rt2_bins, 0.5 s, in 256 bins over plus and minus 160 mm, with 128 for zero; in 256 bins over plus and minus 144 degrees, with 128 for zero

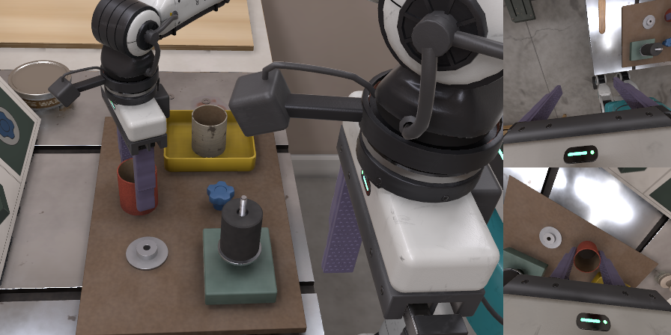R 539 -158 44, 0 0 -100, 35 -94 0, 54. L 357 259 304, 0 0 -100, 0 -100 0, 128. Base. Camera 478 494 685, -11 -73 -68, -99 9 7

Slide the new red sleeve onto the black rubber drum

0 106 149 190 128 128 128 168 128 128 128 128 128 128 0 128 128 128
